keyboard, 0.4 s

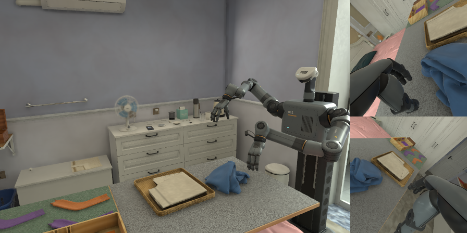R 311 389 1592, 0 100 0, -85 0 -53, 96, tips 17 -13 122, 29 106 124, 6 107 125, -18 107 121. L 420 579 1237, 1 100 0, 55 -1 84, 47, tips 17 -16 124, 26 -78 125, 6 -80 124, -16 -81 121. Base. Camera 1541, -1 22 97, 100 3 0

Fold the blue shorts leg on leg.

L> a23 f50 w16 q4 z4 thumb 0 9 1 index 0 -6 0 middle 0 -3 0
